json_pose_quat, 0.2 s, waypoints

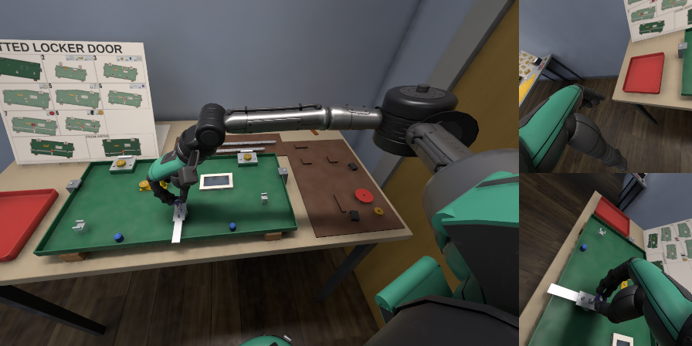R 475 -40 102, 1 0 -100, 53 85 0, 11, tips 16 32 125, 24 57 126, 6 59 125, -10 43 56, -22 42 51. L 399 399 259, 1 -1 -100, -94 -34 0, 96, tips 15 12 123, 21 -106 124, 4 -106 125, -13 -107 122, -28 -104 102. Base. Head -30 40. Camera 117 -41 499, 60 -38 -70, -49 -87 5
{"right": {"position": [0.475, -0.040, 0.102], "rotation": [0.004, 0.273, 0.962, -0.001], "gripper": 0.011, "thumb": [0.016, 0.032, 0.125], "index": [0.024, 0.057, 0.126], "middle": [0.006, 0.059, 0.125], "ring": [-0.010, 0.043, 0.056], "little": [-0.022, 0.042, 0.051]}, "left": {"position": [0.399, 0.399, 0.259], "rotation": [0.000, 0.819, -0.573, 0.005], "gripper": 0.096, "thumb": [0.015, 0.012, 0.123], "index": [0.021, -0.106, 0.124], "middle": [0.004, -0.106, 0.125], "ring": [-0.013, -0.107, 0.122], "little": [-0.028, -0.104, 0.102]}, "base": [0.000, 0.000, 0.000], "head": [-0.519, 0.692]}

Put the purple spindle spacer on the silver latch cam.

{"right": {"position": [0.476, -0.040, 0.098], "rotation": [0.005, 0.272, 0.962, 0.002], "gripper": 0.000, "thumb": [0.017, 0.043, 0.122], "index": [0.023, 0.051, 0.124], "middle": [0.006, 0.055, 0.124], "ring": [-0.010, 0.044, 0.056], "little": [-0.021, 0.041, 0.051]}, "left": {"position": [0.399, 0.399, 0.260]}, "head": [-0.517, 0.691]}
